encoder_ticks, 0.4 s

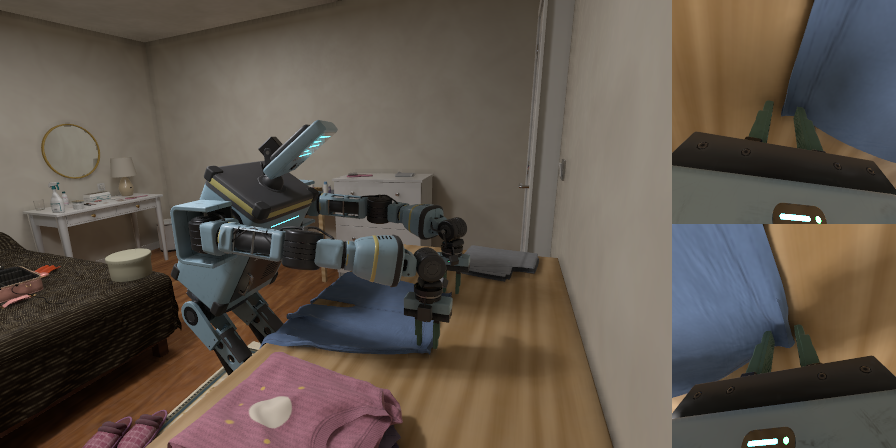R joints 122 9 -106 37 -78 81 117, 695 -162 808, 0 0 -100, 100 1 0, 30. L joints 119 12 -95 38 -88 84 117, 696 181 811, 1 1 -100, -100 -1 -1, 30. Torso joints 336. Base. Camera 881 -1020 1333, -44 87 -24, 90 44 -4
3435,2146,847,2464,1164,2966,3375,30,3403,2180,965,2483,1050,3005,3384,30,336,0,0,2048

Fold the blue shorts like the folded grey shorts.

3446,2138,852,2448,1168,2982,3366,33,3416,2175,968,2472,1053,3020,3377,33,336,0,0,2048
